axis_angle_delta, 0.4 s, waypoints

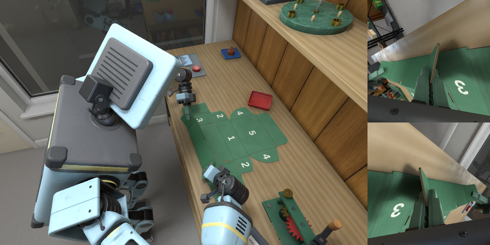R 461 -144 49, -8 71 -69, -64 50 59, 3. L 462 150 49, -7 -72 -69, 63 50 -59, 3. Base. Camera 294 -489 816, 14 62 -77, 97 -26 -4

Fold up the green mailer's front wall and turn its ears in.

right position: 1.6 0.3 -0.7; rotation: -0.10 0.90 -0.42 21.2; gripper: 0.0
left position: 1.5 -0.2 -0.8; rotation: 0.09 0.91 0.41 21.4; gripper: 0.0
base: 0.0 0.0 0.0
